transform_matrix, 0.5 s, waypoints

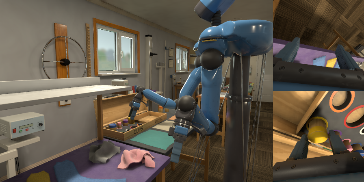R 603 -94 76, 31 16 -94, -46 89 0, 55. L 252 539 94, 20 37 -91, -4 93 37, 94. Base. Camera 236 1239 441, 23 -97 -12, -97 -23 -1
right matrix: -0.833 -0.461 0.306 0.603 -0.433 0.887 0.160 -0.094 -0.345 0.000 -0.938 0.076; gripper: 0.055
left matrix: -0.979 -0.037 0.198 0.252 0.040 0.927 0.372 0.539 -0.197 0.372 -0.907 0.094; gripper: 0.094
base: 0.000 0.000 0.000

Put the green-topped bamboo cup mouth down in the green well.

right matrix: -0.835 -0.457 0.307 0.574 -0.428 0.890 0.159 -0.129 -0.346 0.001 -0.938 0.114
left matrix: -0.978 -0.043 0.202 0.252 0.035 0.930 0.365 0.539 -0.204 0.364 -0.909 0.095
